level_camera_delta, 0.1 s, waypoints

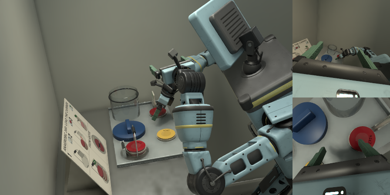R -48 1040 1814, -47 88 11, 25 1 97, 104. L 20 586 1361, -32 7 95, 94 -7 32, 110. Base. Camera 1098, -5 46 88, 100 10 0

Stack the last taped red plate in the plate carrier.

R503503552500501500500 L500500500500500500500 B500500500
